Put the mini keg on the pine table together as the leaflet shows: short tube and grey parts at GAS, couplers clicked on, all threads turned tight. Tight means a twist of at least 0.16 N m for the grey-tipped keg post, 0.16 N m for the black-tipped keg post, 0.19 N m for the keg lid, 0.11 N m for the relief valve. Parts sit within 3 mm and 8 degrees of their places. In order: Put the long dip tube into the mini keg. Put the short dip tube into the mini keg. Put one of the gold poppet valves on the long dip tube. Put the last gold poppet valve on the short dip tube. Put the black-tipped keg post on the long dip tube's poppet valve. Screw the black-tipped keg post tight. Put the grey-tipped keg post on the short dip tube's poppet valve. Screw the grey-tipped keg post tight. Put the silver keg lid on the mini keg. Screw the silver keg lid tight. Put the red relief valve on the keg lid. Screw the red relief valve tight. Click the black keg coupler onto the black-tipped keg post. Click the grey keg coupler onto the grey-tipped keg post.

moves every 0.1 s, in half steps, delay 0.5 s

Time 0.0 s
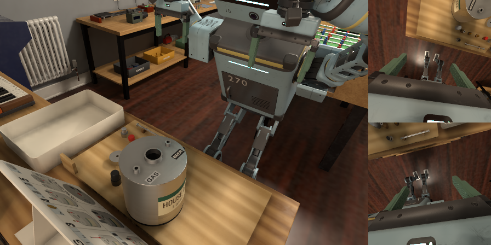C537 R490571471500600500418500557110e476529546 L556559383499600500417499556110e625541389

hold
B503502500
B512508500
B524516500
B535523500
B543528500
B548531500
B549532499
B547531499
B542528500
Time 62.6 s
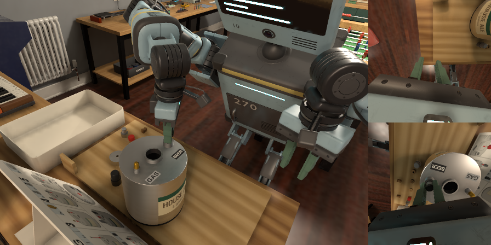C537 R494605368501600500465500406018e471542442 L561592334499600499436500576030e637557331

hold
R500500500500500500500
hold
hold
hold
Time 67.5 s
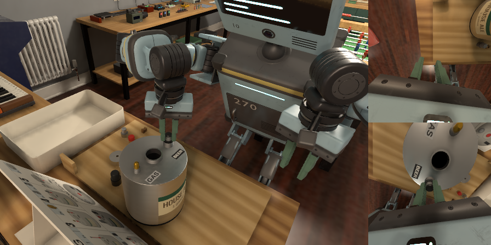C537 R493606368500600500402500517018e461567436 L561592334499600499436500576030e637557331

R502502499497620500500
R503502497497618500500e505480506
R503502497497622500500
R503502497497618500500
R502502496497612500500
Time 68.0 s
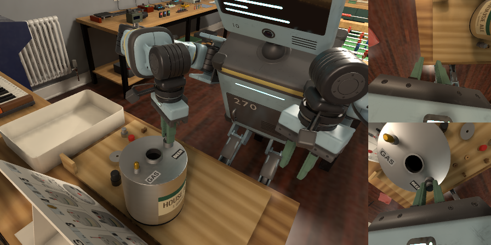C537 R493606369500600500472500596018e461563438 L561592334500600499436500576030e636557331

R502502496497608500500
R502504496498612501500
R502504496498618501500
R500504494497620503500
R500504494497620503500e511476504
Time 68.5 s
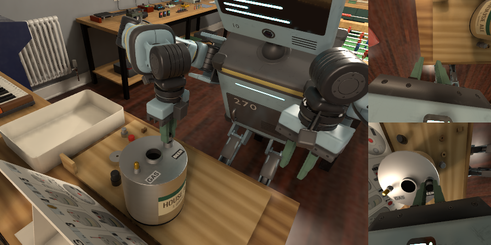C537 R493606369500600500572500570018e463558439 L561592334499600499436500576030e637557331

R499504496498618501500
R499504496498620501500
R499504496500622503500e514474504
R499504496500622503500
R497504497500620503500
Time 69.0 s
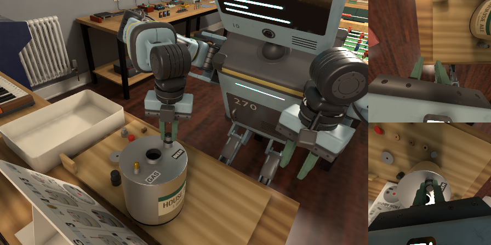C537 R493606369500600500595500470018e464554440 L561592334499600499436500576030e637557331

R497504497500620503500e519470504
R497504497500620503500
R497504500500620503500
R497506500501622502500
R497506500501606502500
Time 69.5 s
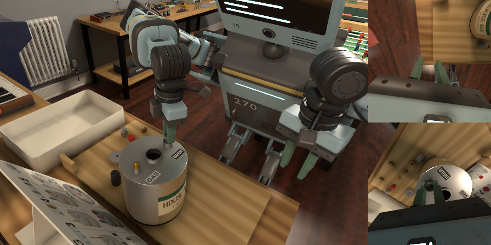C537 R494606369501600500515500401018e468547441 L561592334499600499436500576030e637557331

R498506501501562502500
hold
hold
R500500500500500500500
hold
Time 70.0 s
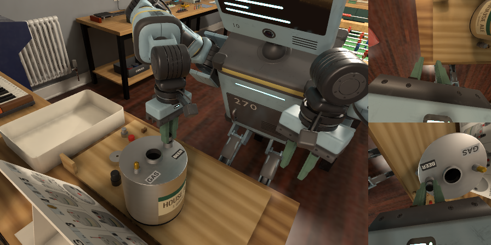C537 R494606368501600500420501439018e473540442 L561592334499600499436500576030e637557331

hold
hold
hold
R500500500500500500514
hold
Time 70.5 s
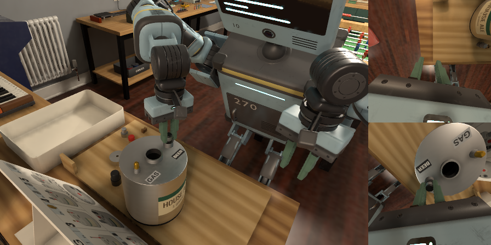C537 R494606368501600500415501448018e473539442 L561592334499600499436500576030e637557331

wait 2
R500502500500474500500e485520497
R500504500501432502500e468544493
R497504500500402500500e462554493
R497500500500394500500
R498500501500392500500
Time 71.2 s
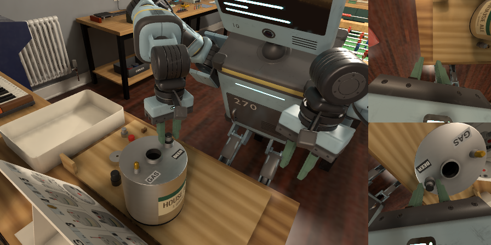C537 R494606368501600500415501448032e473539442 L561592334499600499436500576030e637557331

R503500500500392500500
R502500499500392500500
R499500498500392500500
R499500498501392502500e493518495
R500500500501392502500
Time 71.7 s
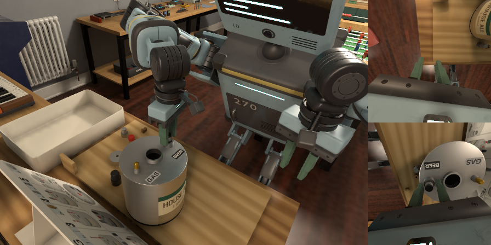C537 R493606368500600500471500404032e466550440 L561592334499600499436500576030e637557331

R500500500500390500500
R500500500502392499500e493516498
R500500500500416500468
R500500500500458500500
hold
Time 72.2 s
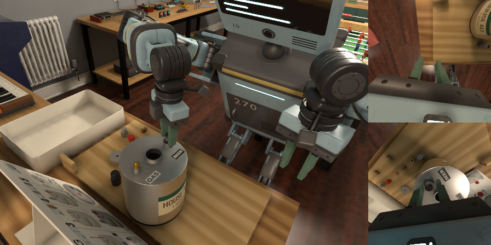C537 R493606368499600500565500424032e464556439 L561592334500600499436500576030e637557331

hold
R500500500500524500500
R500500500500562500500
R500500500500590500500
R500502500500598500500
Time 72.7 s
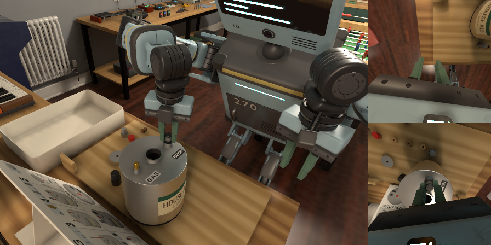C537 R493606368500600500599500483019e463559439 L561592334499600499436500576030e637557331

R501502502500598500500e510478502
R503502500500598500500
R503502500500594500500
R502502499498586501500
R502502499498574501500
